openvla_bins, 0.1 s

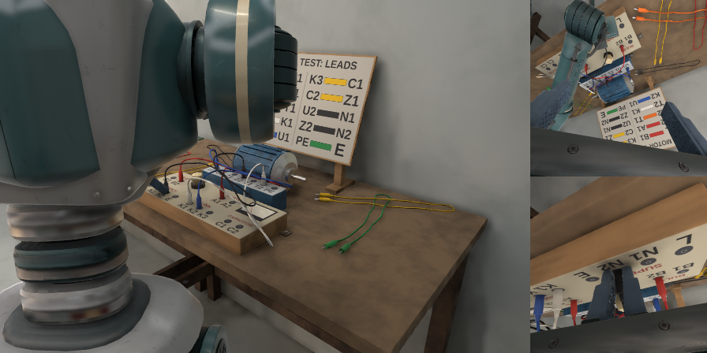R -273 31 992, 55 57 61, -55 -31 78, 11. L -402 -268 826, 43 68 59, -15 -59 79, 110. Base. Camera 456, 0 -93 -37

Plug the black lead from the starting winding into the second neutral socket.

128 127 128 128 128 128 0 128 128 128 128 128 128 255 128 128 128
